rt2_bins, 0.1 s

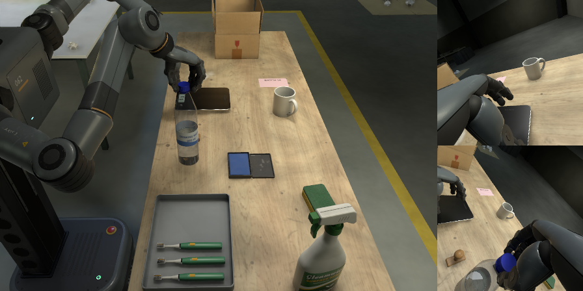R 552 -20 1101, -1 1 -100, 87 50 -1, 29, tips 17 24 124, 26 70 125, 6 67 124, -14 63 121. L 554 232 982, 28 -15 -95, -85 -49 -18, 78, tips 16 1 124, 28 -93 125, 6 -94 125, -17 -93 121. Camera 637 -859 1581, 1 77 -64, 100 -2 0

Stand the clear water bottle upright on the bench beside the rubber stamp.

0 128 127 136 128 128 128 144 128 124 128 128 132 128 128 132 128 128 134 128 128 128 128 128 128 128 48 128 128 128 128 128 128 128 128 128 128 128 128
